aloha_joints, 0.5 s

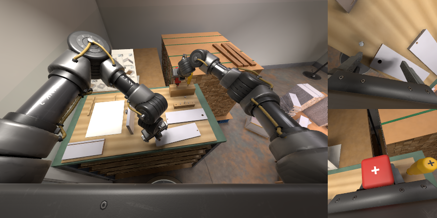R joints 77 12 -70 61 -57 -41 108, 779 -97 1047, 65 10 -75, 14 -99 0, 42. L joints 99 -3 -120 124 -65 -21 68, 387 41 954, 22 -4 -98, 54 -83 16, 108. Torso joints 825. Base. Head 0 52. Camera 127 0 1514, 61 0 -79, 0 -100 0
[1.727, -0.051, -2.087, 2.172, -1.132, -0.359, 1.182, 0.98, 1.339, 0.213, -1.214, 1.068, -1.000, -0.711, 1.882, 0.38, 0.825, 0.000, 0.000, 0.000, 0.000, 0.909]

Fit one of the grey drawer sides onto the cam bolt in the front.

[1.628, -0.035, -1.954, 1.924, -1.024, -0.238, 1.660, 0.98, 1.340, 0.214, -1.212, 1.072, -1.004, -0.712, 1.886, 0.29, 0.825, 0.000, 0.000, -0.001, 0.000, 0.909]
